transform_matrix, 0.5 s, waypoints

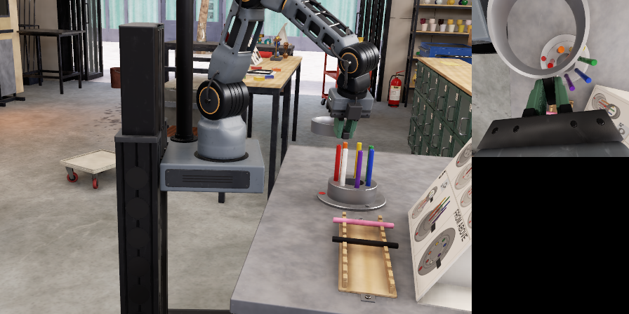R 359 -218 1038, -3 30 -95, 100 9 -1, 18. Base. Camera 60 -1481 1330, 3 96 -28, 100 -2 3
matrix: -0.088 0.996 -0.034 0.359 0.949 0.094 0.302 -0.218 0.303 -0.006 -0.953 1.038; gripper: 0.018
base: 0.000 0.000 0.000

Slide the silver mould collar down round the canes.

matrix: 0.189 0.980 0.056 0.385 0.933 -0.197 0.301 -0.277 0.306 -0.005 -0.952 1.023; gripper: 0.000
